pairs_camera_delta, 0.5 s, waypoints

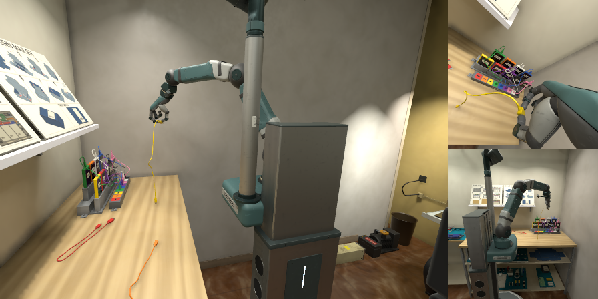R -323 -134 1121, 15 92 35, -97 8 23, 4, tips 18 34 106, 22 60 108, 7 45 62. Base. Camera 501, 3 -98 -20

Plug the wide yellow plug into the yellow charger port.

position x=-2 y=-83 z=+84 rotation rx=+20.5 ry=-12.1 rz=+2.7 grip=-4 thumb thumb_x=+1 thumb_y=+12 thumb_z=-6 index index_x=-1 index_y=-13 index_z=-7 middle middle_x=+0 middle_y=+0 middle_z=+0 | base forward=+0 left=+0 turn_left=+0.0
